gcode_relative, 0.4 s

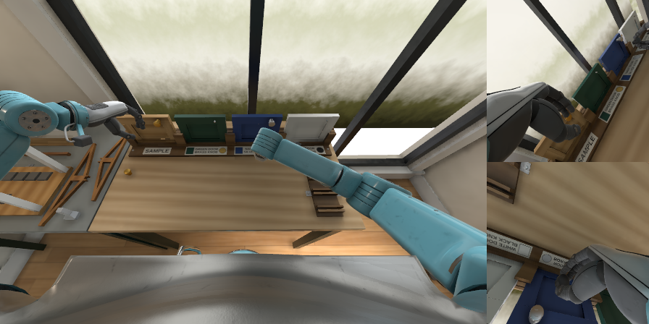R 541 -91 140, 92 -23 -32, -25 28 -93, 20, tips 15 29 124, 24 64 125, 7 64 125. L 483 341 262, 19 -8 -98, -91 37 -21, 25, tips 15 -27 124, 23 -67 125, 6 -67 125. Base. Head 0 56. Camera 114 0 631, 56 0 -83, 0 -100 0

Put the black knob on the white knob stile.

T1 G91 G1 X8.4 Y-7.3 Z10.5 A-32.2 B2.2 C8.1 S5.1
T2 G91 G1 X0.0 Y0.0 Z0.0 A0.0 B0.0 C0.0 S25.2
